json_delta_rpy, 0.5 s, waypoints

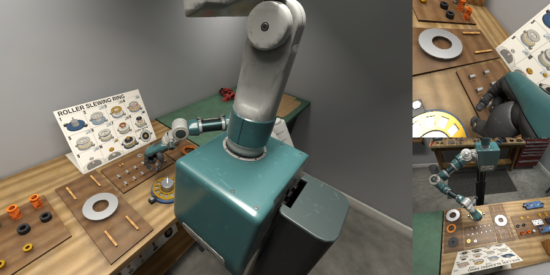R 489 -122 91, -11 12 -99, 78 62 -1, 3, tips 15 33 123, 16 58 124, 6 44 74, -10 40 66, -21 39 59. Base. Camera -78 294 757, 49 -66 -57, -75 -65 11

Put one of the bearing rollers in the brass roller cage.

{"arm": {"position": {"x": 48.6, "y": 8.5, "z": -26.1}, "rotation": {"roll": 1.2, "pitch": 0.7, "yaw": 33.2}, "grip": 0.09, "thumb": {"thumb_x": -0.8, "thumb_y": -3.5, "thumb_z": 1.0}, "index": {"index_x": -1.4, "index_y": 5.9, "index_z": 0.7}, "middle": {"middle_x": 0.0, "middle_y": 0.1, "middle_z": -0.1}, "ring": {"ring_x": -0.1, "ring_y": -0.1, "ring_z": 0.9}, "little": {"little_x": 0.3, "little_y": 0.1, "little_z": 0.9}}, "base": {"forward": 0.0, "left": 0.1, "turn_left": 0.0}}
